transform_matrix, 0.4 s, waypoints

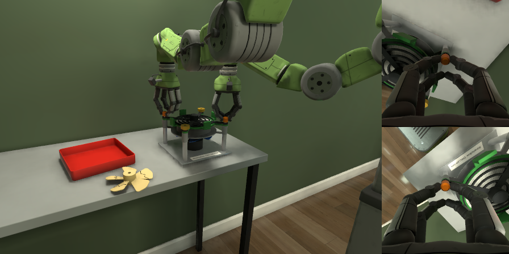R 454 -64 959, 0 0 -100, 60 80 0, 13, tips 18 -14 146, 18 15 146, -18 6 143, -18 -6 143. L 623 81 960, 0 0 -100, 95 31 0, 14, tips 19 14 147, 18 -15 147, -18 -8 145, -18 6 144. Base. Camera -171 519 1205, 78 -54 -32, -56 -83 2
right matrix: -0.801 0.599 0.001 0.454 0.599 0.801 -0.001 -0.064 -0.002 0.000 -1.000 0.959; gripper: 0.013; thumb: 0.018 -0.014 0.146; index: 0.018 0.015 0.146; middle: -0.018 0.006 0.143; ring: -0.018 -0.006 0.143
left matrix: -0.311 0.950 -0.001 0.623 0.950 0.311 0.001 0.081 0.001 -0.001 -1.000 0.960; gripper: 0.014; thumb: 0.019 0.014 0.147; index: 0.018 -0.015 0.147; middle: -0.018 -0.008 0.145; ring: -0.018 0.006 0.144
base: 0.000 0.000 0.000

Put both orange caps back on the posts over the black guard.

right matrix: -0.801 0.599 0.001 0.454 0.599 0.801 -0.001 -0.065 -0.001 0.000 -1.000 0.959; gripper: 0.019; thumb: 0.019 -0.018 0.146; index: 0.018 0.018 0.146; middle: -0.018 0.009 0.143; ring: -0.018 -0.010 0.143
left matrix: -0.310 0.951 -0.001 0.623 0.951 0.310 0.001 0.081 0.001 -0.001 -1.000 0.960; gripper: 0.020; thumb: 0.019 0.018 0.147; index: 0.018 -0.019 0.147; middle: -0.018 -0.012 0.145; ring: -0.018 0.009 0.145
